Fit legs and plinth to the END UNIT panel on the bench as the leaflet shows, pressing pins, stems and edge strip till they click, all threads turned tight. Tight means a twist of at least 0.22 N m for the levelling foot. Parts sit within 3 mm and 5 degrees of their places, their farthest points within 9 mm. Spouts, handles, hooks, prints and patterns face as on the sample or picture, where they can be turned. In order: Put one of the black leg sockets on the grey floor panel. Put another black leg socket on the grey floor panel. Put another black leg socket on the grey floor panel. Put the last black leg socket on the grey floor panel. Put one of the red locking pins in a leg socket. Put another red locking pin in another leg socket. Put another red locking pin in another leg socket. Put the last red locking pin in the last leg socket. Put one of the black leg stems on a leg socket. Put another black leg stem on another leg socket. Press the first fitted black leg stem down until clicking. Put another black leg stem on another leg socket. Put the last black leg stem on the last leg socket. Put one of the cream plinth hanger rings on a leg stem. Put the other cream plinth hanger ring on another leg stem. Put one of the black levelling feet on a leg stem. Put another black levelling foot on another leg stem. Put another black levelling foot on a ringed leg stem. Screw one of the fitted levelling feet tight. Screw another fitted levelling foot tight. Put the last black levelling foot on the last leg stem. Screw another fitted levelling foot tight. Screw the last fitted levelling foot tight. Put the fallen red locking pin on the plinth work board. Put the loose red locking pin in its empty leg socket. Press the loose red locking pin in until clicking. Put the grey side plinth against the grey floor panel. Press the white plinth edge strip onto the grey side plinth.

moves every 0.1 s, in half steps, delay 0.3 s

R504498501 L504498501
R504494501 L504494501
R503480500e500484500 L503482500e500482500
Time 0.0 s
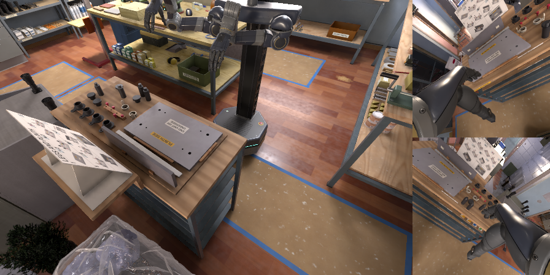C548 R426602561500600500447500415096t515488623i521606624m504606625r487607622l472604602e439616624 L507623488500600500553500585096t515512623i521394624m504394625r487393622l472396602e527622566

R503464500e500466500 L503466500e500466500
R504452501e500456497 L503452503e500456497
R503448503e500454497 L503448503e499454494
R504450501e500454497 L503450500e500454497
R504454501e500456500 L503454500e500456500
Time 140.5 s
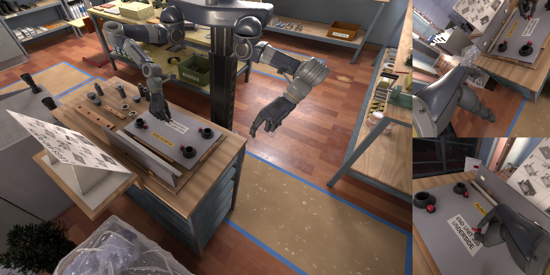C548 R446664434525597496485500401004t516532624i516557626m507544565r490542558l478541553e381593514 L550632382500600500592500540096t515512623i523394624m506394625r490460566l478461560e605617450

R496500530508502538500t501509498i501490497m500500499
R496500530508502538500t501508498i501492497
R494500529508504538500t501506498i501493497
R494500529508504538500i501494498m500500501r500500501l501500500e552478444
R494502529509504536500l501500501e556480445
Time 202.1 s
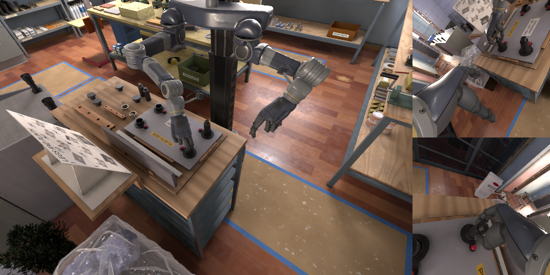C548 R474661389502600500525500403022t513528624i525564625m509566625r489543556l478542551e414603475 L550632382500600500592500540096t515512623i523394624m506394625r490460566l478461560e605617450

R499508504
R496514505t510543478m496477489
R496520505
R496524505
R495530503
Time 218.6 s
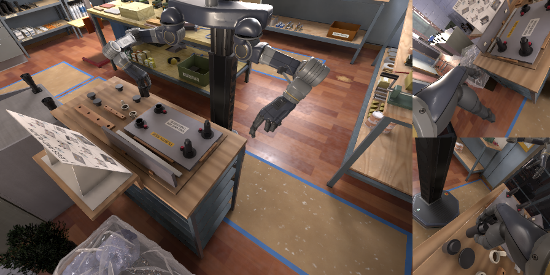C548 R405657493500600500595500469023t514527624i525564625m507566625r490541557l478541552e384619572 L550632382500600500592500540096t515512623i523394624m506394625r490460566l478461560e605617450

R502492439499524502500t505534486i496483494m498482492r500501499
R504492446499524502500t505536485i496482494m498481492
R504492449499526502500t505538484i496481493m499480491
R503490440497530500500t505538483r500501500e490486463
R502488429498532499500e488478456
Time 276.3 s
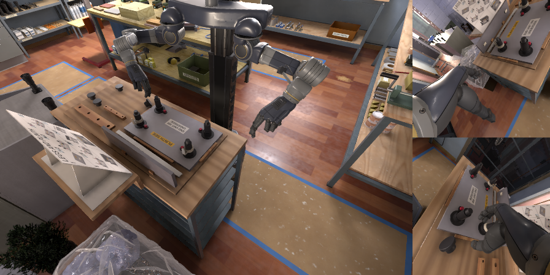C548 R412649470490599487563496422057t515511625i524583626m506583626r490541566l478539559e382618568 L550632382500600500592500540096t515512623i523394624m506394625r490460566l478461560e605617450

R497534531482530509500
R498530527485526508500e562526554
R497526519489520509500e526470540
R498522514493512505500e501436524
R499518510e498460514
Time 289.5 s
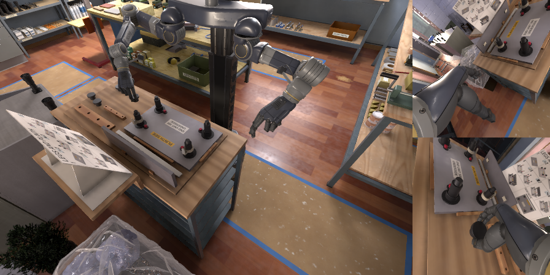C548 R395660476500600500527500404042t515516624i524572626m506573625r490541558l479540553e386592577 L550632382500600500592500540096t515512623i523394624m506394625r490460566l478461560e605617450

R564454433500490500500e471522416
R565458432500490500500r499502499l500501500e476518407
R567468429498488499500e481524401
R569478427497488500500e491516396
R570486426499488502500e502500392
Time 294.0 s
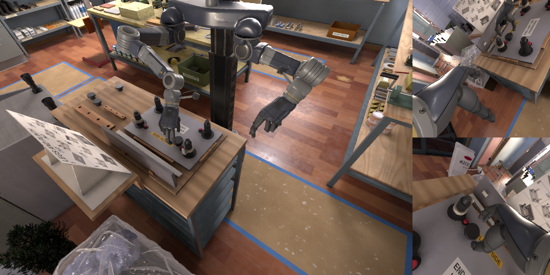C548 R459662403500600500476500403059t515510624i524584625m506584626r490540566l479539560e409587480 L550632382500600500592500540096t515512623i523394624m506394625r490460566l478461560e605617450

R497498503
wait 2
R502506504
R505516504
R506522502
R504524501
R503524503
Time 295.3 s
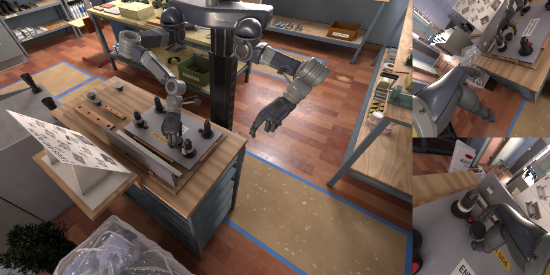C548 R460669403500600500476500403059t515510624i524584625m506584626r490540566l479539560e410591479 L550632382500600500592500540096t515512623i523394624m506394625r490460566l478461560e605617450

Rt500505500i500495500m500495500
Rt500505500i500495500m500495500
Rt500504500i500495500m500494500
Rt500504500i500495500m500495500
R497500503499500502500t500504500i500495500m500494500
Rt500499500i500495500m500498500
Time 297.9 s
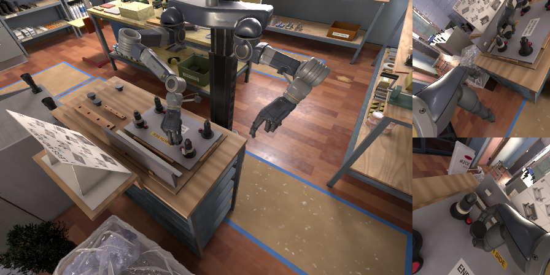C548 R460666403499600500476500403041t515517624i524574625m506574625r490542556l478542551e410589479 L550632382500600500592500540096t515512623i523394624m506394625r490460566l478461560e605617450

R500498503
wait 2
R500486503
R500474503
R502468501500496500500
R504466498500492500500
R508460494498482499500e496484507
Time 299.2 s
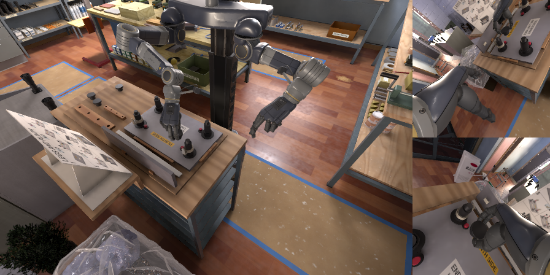C548 R462655401500600499489499401041t515517624i524574625m506574625r490543556l478542551e409584481 L550632382500600500592500540096t515512623i523394624m506394625r490460566l478461560e605618450

R517476486500470500500
R513486490500472500500e504516493
R512492492498468499500e505518491
R513492490498464499500
R513494487500464500500
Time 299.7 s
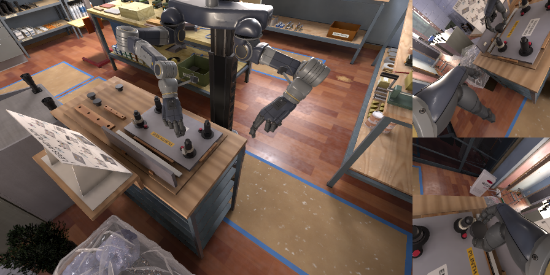C548 R467644396500600500520500402041t515517624i524574625m506574625r490543556l478542551e409587481 L550632382500600500592500540096t515512623i523394624m506394625r490460566l478461560e605617450

R515494489500464500500
R515498489500464500500
R513500490500468500500
R511500493498474499500
R507498495497482500500
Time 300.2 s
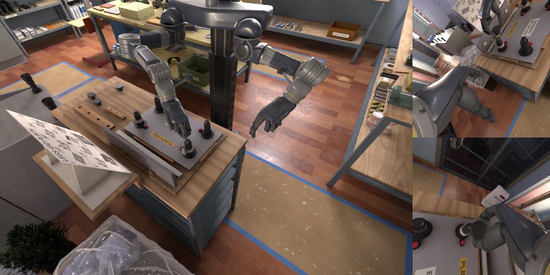C548 R471643392500600500551500414041t515517624i524574625m506574625r490543556l478542551e411594478 L550632382500600500592500540096t515512623i523394624m506394625r490460566l478461560e605618450

R504498498499490502500
R503498500500494500500
R502498501500496500500
hold
hold
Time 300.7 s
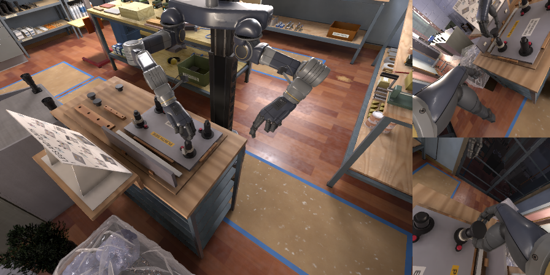C548 R474643389500600500568500427041t515517624i524574625m506574625r490543556l478542551e415599474 L550632382500600500592500540096t515512623i523394624m506394625r490460566l478461560e605618450

hold
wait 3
R497508503
R497516503
R497518503e503506497
R499518502e504504498
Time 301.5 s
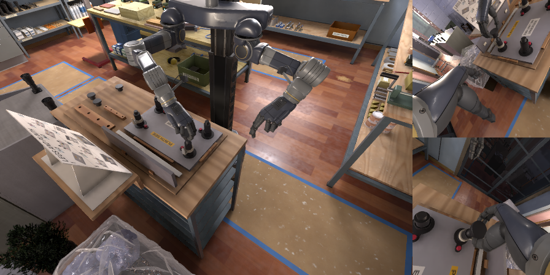C548 R474643389500600500569500428041t515517624i524574625m506574625r490543556l478542551e416599474 L550632382500600500592500540096t515512623i523394624m506394625r490460566l478461560e605618450

R500516503
R502510504
R499504504
R499502504
hold
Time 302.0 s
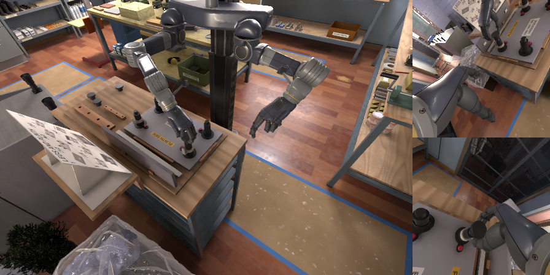C548 R474648389500600500569500428041t515517624i524574625m506574625r490543556l478542551e416601474 L550632382500600500592500540096t515512623i523394624m506394625r490460566l478461560e605618450

hold
R499502504500532500500
R497500503500566500500
R497500503500564500500e502454504
R500500503500536500500
hold
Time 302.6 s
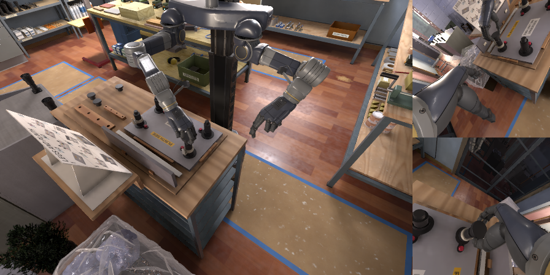C548 R474648389500600500562500422041t514517624i524574625m506574625r490543556l478542551e415599474 L550632382500600500592500540096t515512623i523394624m506394625r490460566l478461560e605618450

Rt503516497
hold
R499500504500512500500
R499500504500544500500
R500500503500570500500e540458489
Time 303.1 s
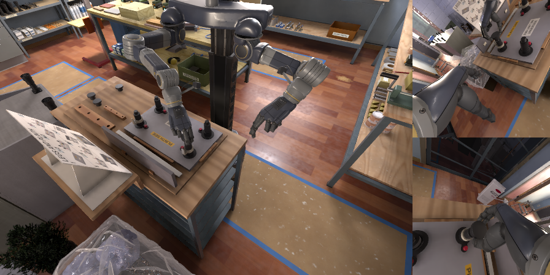C548 R474648389500600500536500407041t514517624i524574625m506574625r490543556l478542551e415593475 L550632382500600500592500540096t515512623i523394624m506394625r490460566l478461560e605618450

R500500503500588500500
R499500504500598500500t502514498i499493499m500493499e579472477
R499498504500572500500t501506499i500497499m500497499
R500496503499532502500t500499500i500501500m500501500
Rt500498500i500502500m500502500
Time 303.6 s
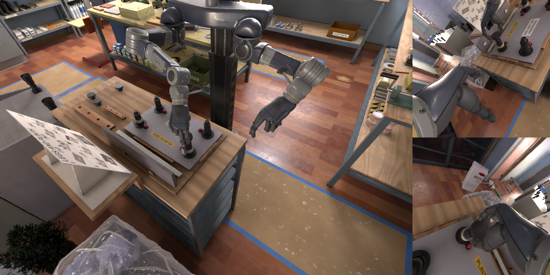C548 R474648389500600500489500401041t515517624i524574625m506574625r490543556l478542551e423586473 L550632382500600500592500540096t515512623i523394624m506394625r490460566l478461560e605617450

Rt501497500i500503500m500503500
Rt501497500i500504500m500504500
Rt500494500i500507500m500507500r500498502l500499501
R500490503t500497500r500498506l501498505
R497476503t500501500i500502500m500501500r500500505l501499504
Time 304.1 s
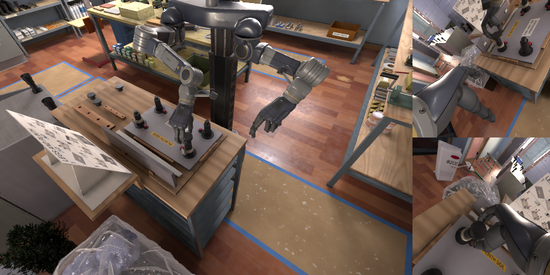C548 R474648389500600499458499409046t515515624i524576625m506576626r490543556l478542551e431584471 L550632382500600500592500540096t515512623i523394624m506394625r490460566l478461560e605617450

R485466511500498500500t500499500i500502500m500502500r500500503l501498504
R471466523500494500500r500500502l500499504
R449476536500492500500r500500502e446472530
R432488547501490498500r500500502l500501503e429472542
R421498557501488498500r500500502l501500502e409496549
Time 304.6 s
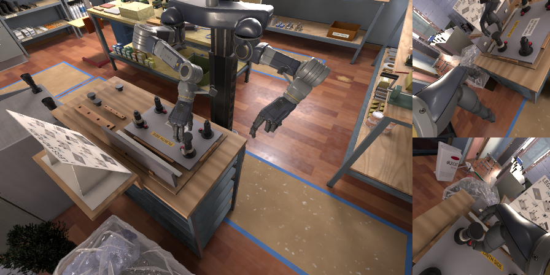C548 R473644390500600500458499409056t515511624i524582625m506582626r490541561l479540555e430582472 L550632382500600500592500540096t515512623i523394624m506394625r490460566l478461560e605617450

R413502560500486500500r500500502e403510557
R410506561500484500500e405516567
R412506562500484500500r500499501e410526573
R412506562500484500500r500499501e419526578
R412504562500484500500e431514586
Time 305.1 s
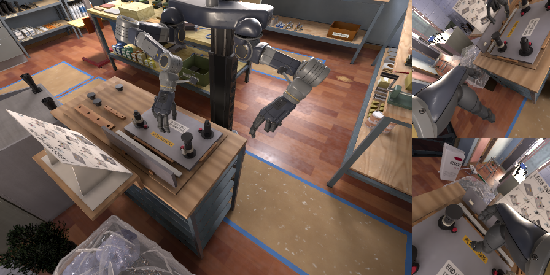C548 R454641402500600500468500405059t515510624i524584625m506584626r490541564l479539560e408577485 L550632382500600500592500540096t515512623i523394624m506394625r490460566l478461560e605617450

R411506563503486500500e438520589
R411506563503486500500e442542592
R410506561500484500500
R410506561500484500500
R410508561500486500500e473528595
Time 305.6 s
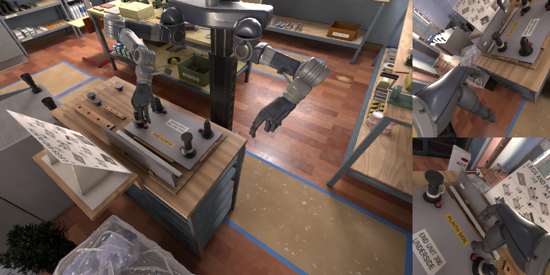C548 R430643419500600500483500402059t515510624i524584625m506584626r490540566l479539560e386583508 L550632382500600500592500540096t515512623i523394624m506394625r490460566l478461560e605618450

R412512562500486500500e481530591
R412516562500484500500e488538586
R412522562500484500500e495542581
R413524560500484500500e500542568
R414524559502486501500
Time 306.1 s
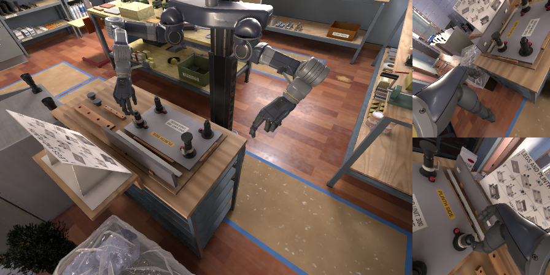C548 R405645435500600499497499400059t515510624i524584625m506584626r490540566l479539560e377593535 L550632382500600500592500540096t515512623i523394624m506394625r490460566l478461560e605617450

R414524559502486501500
R413524560500484500500e508542540
R413524560500484500500e509536533
R414524559502484501500e510532529
R416524560502484501500e507526516
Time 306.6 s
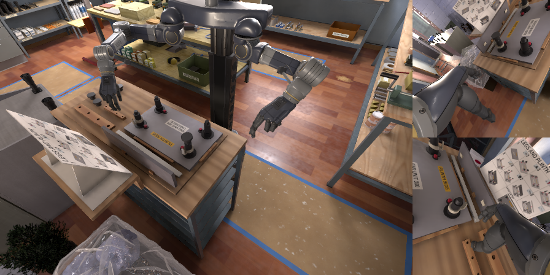C548 R381652451500600500511500401059t515510624i524584625m506584626r490540566l479539560e377605555 L550632382500600500592500540096t515512623i523394624m506394625r490460566l478461560e605617450

R416524560502484501500e507524511
R414524559499486502500e501518498
R414524559500486500500
R417524559502484501500
R420522555500484503500
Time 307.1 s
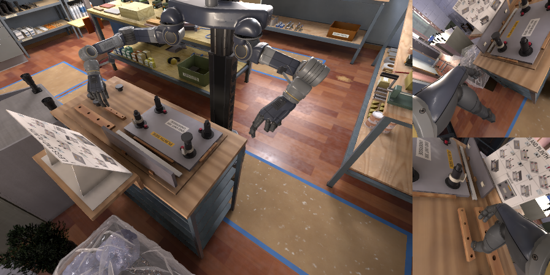C548 R357659467500600500525500403059t515510624i524584625m506584626r490540566l479539560e379614562 L550632382500600500592500540096t515512623i523394624m506394625r490460566l478461560e605617450

R433518546500488500500
R451512534500492500500e493490471
R468508523502494501500
R482504516
R491500508
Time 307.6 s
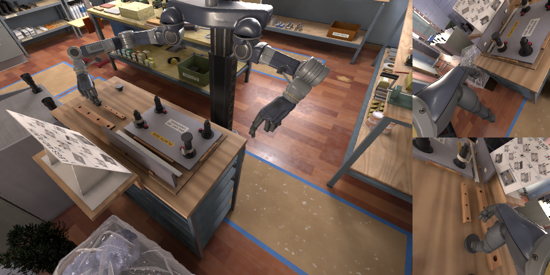C548 R335665482501600500538499407059t515510624i524584625m506584626r490540566l479539560e378617556 L550632382500600500592500540096t515512623i523394624m506394625r490460566l478461560e605617450

R495500506
hold
R500500503
hold
R502498501
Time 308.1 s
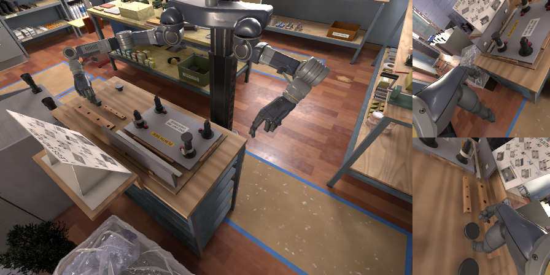C548 R330667486501600500540500409059t515510624i524584625m506584626r490540566l479539560e377615552 L550632382500600500592500540096t515512623i523394624m506394625r490460566l478461560e605617450

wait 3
R503498500
hold
hold
R506506502
R510514503
R510522503
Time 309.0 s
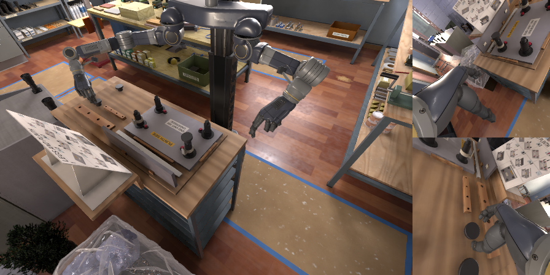C548 R330667485500600500540500408059t515510624i524584625m506584626r490540566l479539560e377615552 L550632382500600500592500540096t515512623i523394624m506394625r490460566l478461560e605617450

R507526504499500502500
R506524502
R503516503
R502508501
hold
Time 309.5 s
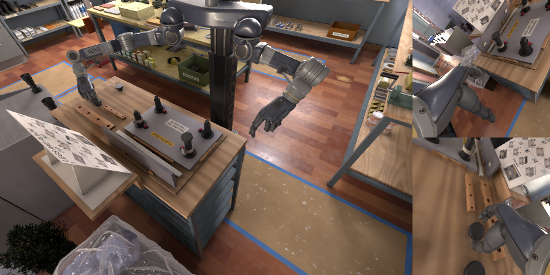C548 R332672486500600500540500408059t515510624i524584625m506584626r490540566l479539560e378618554 L550632382500600500592500540096t515512623i523394624m506394625r490460566l478461560e605617450

hold
Rt500504500i500496500m500496500
Rt500505500i500495500m500495500
Rt500505500i500495500m500495500
Rt500504500i500495500m500494500
Rt500504500i500495500m500494500
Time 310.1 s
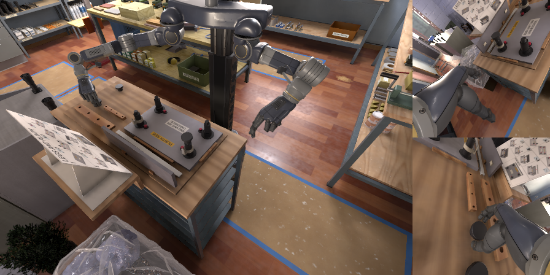C548 R332674486500600500540500409055t515511624i524582625m506582626r490540566l479539560e378620554 L550632382500600500592500540096t515512623i523394624m506394625r490460566l478461560e605617450

Rt500504500i500495500m500494500
Rt500499500i500494500m500499500
Ri500494500
Rt500505500i499499500m500497499
Rt501513498i499498499m500494498r500501498l500500498
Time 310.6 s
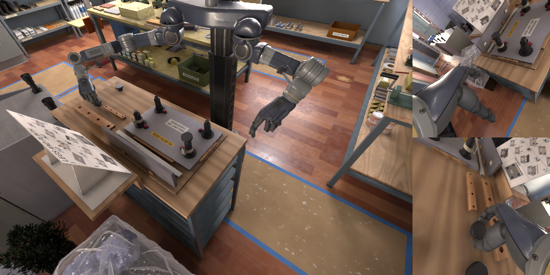C548 R332674486500600500540500409044t515516625i524574626m506574626r490540566l479539560e378620554 L550632382500600500592500540096t515512623i523394624m506394625r490460566l478461560e605617450

Rt501518498i499496499m500492498r500500497
Ri499494498l501500497
Ri499492499m500491498r500500497
Rr500500497l501501497
Rt501515497i499492499
